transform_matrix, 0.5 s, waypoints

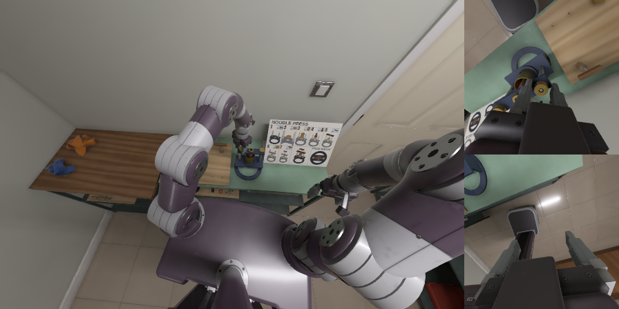R 258 -293 331, 0 0 -100, 0 -100 0, 94. L 480 77 228, 0 0 -100, 57 82 0, 38. Camera 9 15 936, 51 12 -85, 23 -97 0
right matrix: 1.000 0.000 -0.002 0.258 0.000 -1.000 0.000 -0.293 -0.002 0.000 -1.000 0.331; gripper: 0.094
left matrix: -0.822 0.570 -0.004 0.480 0.570 0.822 0.001 0.077 0.004 -0.001 -1.000 0.228; gripper: 0.038

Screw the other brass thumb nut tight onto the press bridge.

right matrix: 1.000 0.000 -0.001 0.258 0.000 -1.000 -0.001 -0.293 -0.001 0.001 -1.000 0.331
left matrix: -0.875 0.484 0.002 0.480 0.484 0.875 0.004 0.077 0.000 0.004 -1.000 0.228; gripper: 0.015
